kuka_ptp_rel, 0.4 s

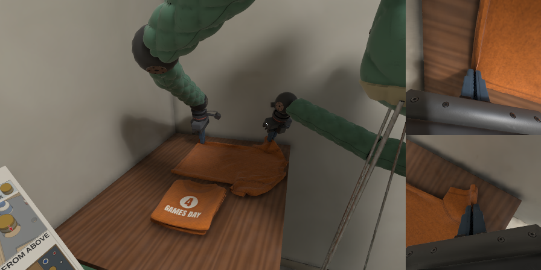R joints -8 2 4 113 -6 -81 16, 612 -327 56, 39 -16 -91, -33 -94 2, 3. L joints 68 4 -109 55 83 -52 -95, 868 -132 28, 8 -15 -99, -48 86 -17, 3. Torso joints 942. Base. Camera 26 562 501, 71 -59 -38, -65 -76 -4

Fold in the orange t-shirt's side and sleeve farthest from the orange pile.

R: PTP_REL {A1 -0.19, A2 1.49, A3 -2.62, A4 1.08, A5 -0.86, A6 -2.57, A7 -3.05}
R: GRIP(1.9)
L: PTP_REL {A1 -0.43, A2 4.08, A3 0.98, A4 5.58, A5 -3.06, A6 6.80, A7 2.11}
L: GRIP(0.2)
